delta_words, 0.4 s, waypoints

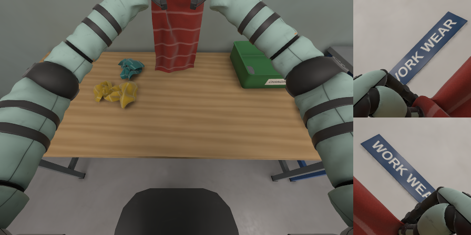R 98 126 644, -8 53 84, -4 -85 53, 0, tips 14 31 106, 18 42 105, 5 41 106. L -86 127 645, 8 53 84, -5 85 -53, 0, tips 14 -31 105, 19 -42 105, 5 -42 105. Base. Head 0 48. Camera 534, 0 84 55, 100 0 0

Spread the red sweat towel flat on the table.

R right 2 down 7 near 1 tipaway 0t502531485i498481491m500490494 L left 2 down 7 near 2 tipnear 1t502469484i496519490m499510495 B500500500 E500500
